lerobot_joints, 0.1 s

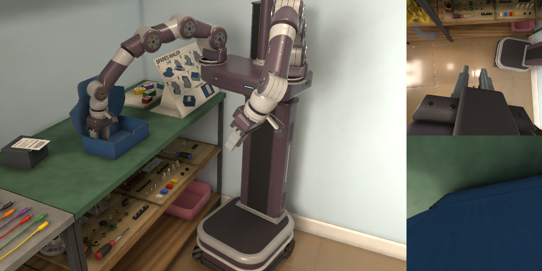R joints 15 68 21 45 -7 44 68, 577 -345 28, 2 -10 -99, -98 -21 0, 53. L joints 22 51 1 78 -149 -64 50, 532 271 211, 3 -49 -87, -100 0 -4, 25. Torso joints 761. Base. Camera 1357 844 731, -69 -58 -44, -64 77 0
{"right_j1.pos": 14.7, "right_j2.pos": 68.0, "right_j3.pos": 20.6, "right_j4.pos": 44.7, "right_j5.pos": -7.5, "right_j6.pos": 44.3, "right_j7.pos": 68.2, "right_grip.pos": 57, "left_j1.pos": 22.5, "left_j2.pos": 50.9, "left_j3.pos": 1.0, "left_j4.pos": 78.0, "left_j5.pos": -148.9, "left_j6.pos": -63.7, "left_j7.pos": 49.7, "left_grip.pos": 26, "t1.pos": 761.0, "forward.pos": 0.0, "left.pos": 0.0, "turn_left.pos": 0.0}

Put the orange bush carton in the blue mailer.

{"right_j1.pos": 14.8, "right_j2.pos": 68.1, "right_j3.pos": 20.6, "right_j4.pos": 44.7, "right_j5.pos": -7.5, "right_j6.pos": 44.1, "right_j7.pos": 68.1, "right_grip.pos": 54, "left_j1.pos": 22.5, "left_j2.pos": 50.9, "left_j3.pos": 1.0, "left_j4.pos": 78.0, "left_j5.pos": -148.9, "left_j6.pos": -63.7, "left_j7.pos": 49.7, "left_grip.pos": 26, "t1.pos": 761.0, "forward.pos": -0.1, "left.pos": -0.2, "turn_left.pos": 0.0}
